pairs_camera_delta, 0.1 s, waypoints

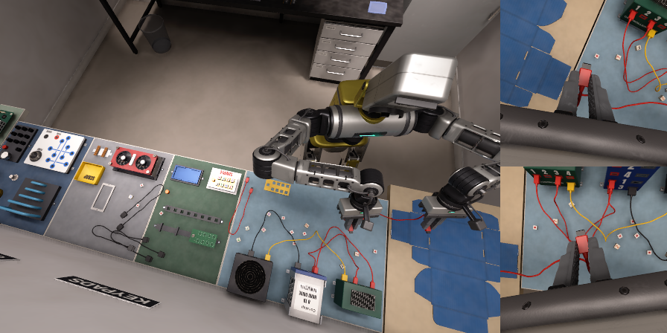R 332 193 756, 6 72 69, -100 7 1, 14. L 578 189 743, 5 72 69, -100 0 8, 14. Base. Camera 1935, -5 -34 -94

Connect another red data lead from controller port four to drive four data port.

R: position x=-2 y=-1 z=+0 rotation rx=+0.1 ry=+1.1 rz=+1.2 grip=-13 | L: position x=+0 y=-2 z=+1 rotation rx=-0.3 ry=-1.3 rz=-1.4 grip=-14 | base forward=+0 left=+0 turn_left=+0.0
